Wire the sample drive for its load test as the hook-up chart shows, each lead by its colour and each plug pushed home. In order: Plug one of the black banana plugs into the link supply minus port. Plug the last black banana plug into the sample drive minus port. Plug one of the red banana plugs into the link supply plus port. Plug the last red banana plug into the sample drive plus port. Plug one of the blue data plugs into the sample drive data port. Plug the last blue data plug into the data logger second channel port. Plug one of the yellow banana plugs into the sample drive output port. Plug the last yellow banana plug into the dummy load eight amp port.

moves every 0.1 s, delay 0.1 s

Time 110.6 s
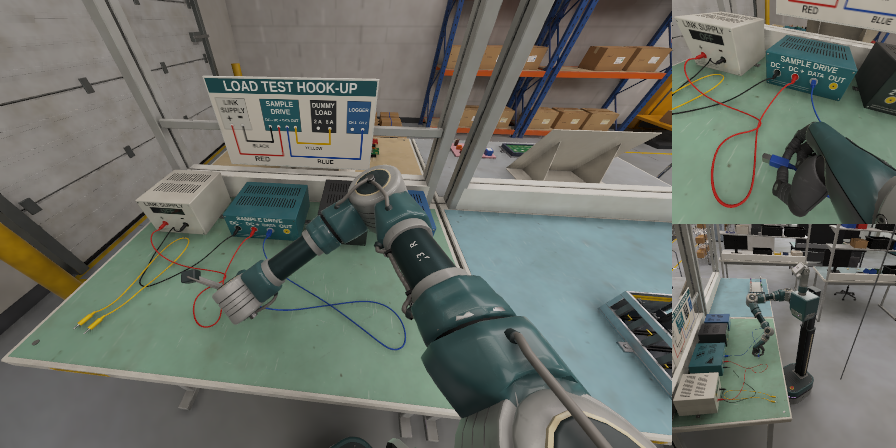C542 R433639328452588494513514598002t518535606i518558608m506545563r490543556l478542551e522558330 E475542

R532493504476516505500t500507497i501493496e543497503
R539494505476516506500t500506497e553496501
R545494506477516507500t501508496i502492495
R552495508478516508500t501509495i502490494
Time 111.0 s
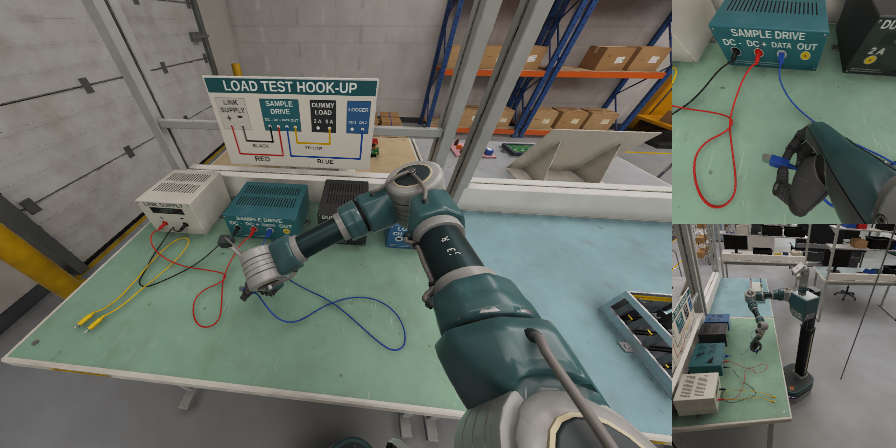C542 R448636330441577476533550580002t518535606i518558608m506545563r490543556l478542551e546556330 E475542

R556495508480516509500t501511494i502489493
R558497508481516510500t501513493i502488492e572504477
R558497508483516510500t501512494i502488493r500500499e569502471
R558498508484516510500t501509496i502490495e565501466
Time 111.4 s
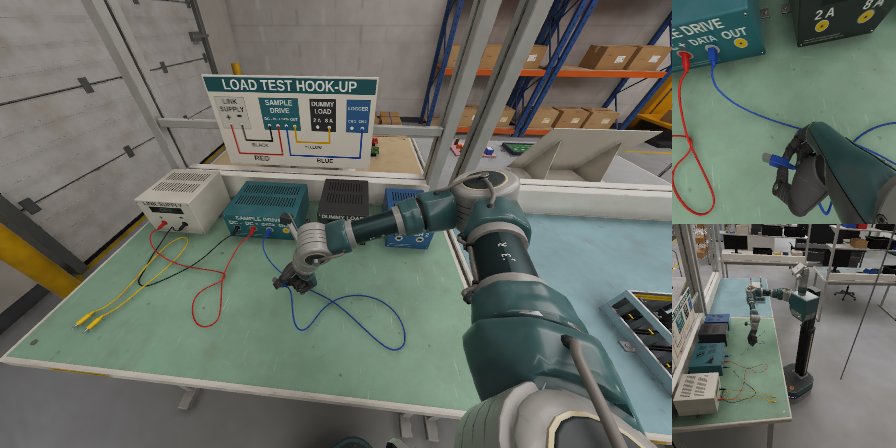C543 R467634333428563472540572557002t518535606i519558608m506545563r490543556l478542551e568558324 E475542

R558499508486516510500t500505497i497493496m500500499e559502462
R557499508487516511500
R557499508488516511500t501506497
R558501508490516511500i501494496
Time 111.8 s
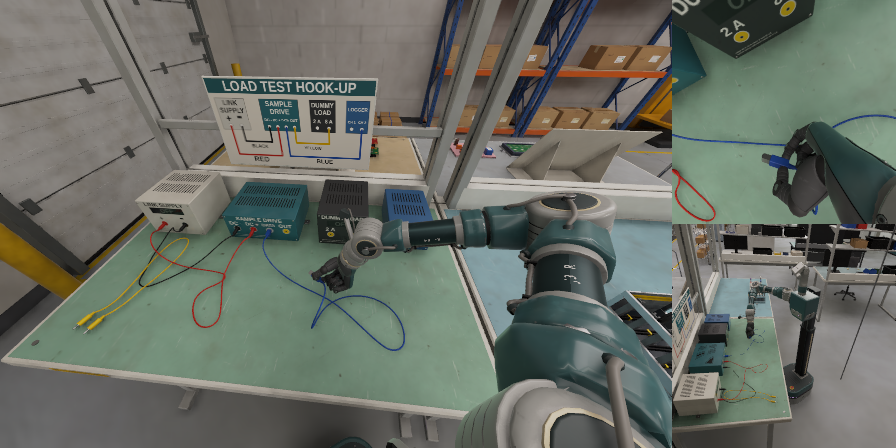C542 R490633336414546479539587531002t518534606i519557608m506545562r490543556l478542551e592559309 E475542

R558501509491516511500
R558502508493516510500
R557502508494516509500
R557503508495516509500
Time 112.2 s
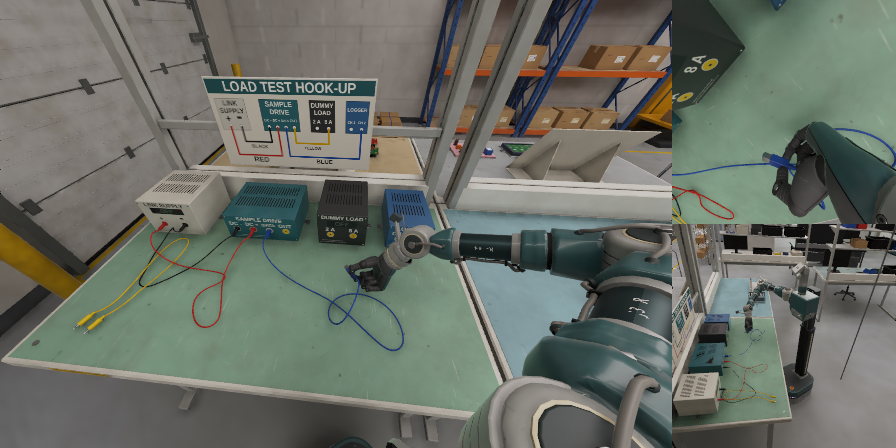C542 R513633341405530496529595511002t518534606i518557608m506545562r490543556l478542551e608559291 E475542

R557503508496516509500
R558504508497515508500
R557504509497516507500
R556505513498517506500
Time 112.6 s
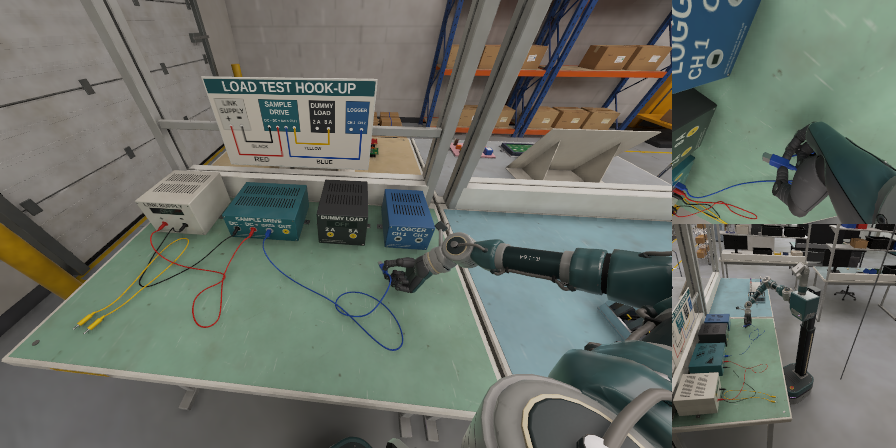C542 R540634346403518518518598499002t518534606i518557608m506545562r490543556l478542551e615556275 E475542

R553506517499519505500
R549507524499521504500
R543508530499522503500
R529507534500515502500
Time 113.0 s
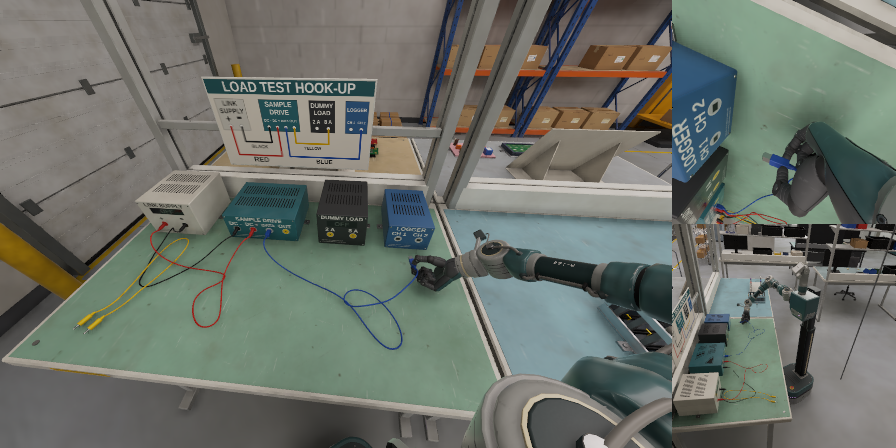C542 R559636353409512541511599494002t518534606i518557608m506545562r490543556l478542551e617555271 E475542

R514505533i501494497m500500501
R504502525500502500500t501507497i501493496
R501500515t501506497i501494497
R499499506
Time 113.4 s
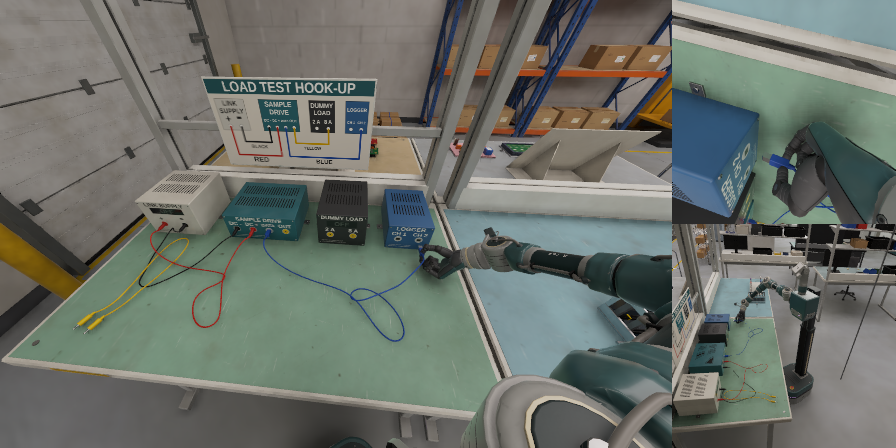C542 R568639367416511553508599492002t518534606i518557608m506545563r490543556l478542551e614557278 E475542

hold
hold
R500499498
hold
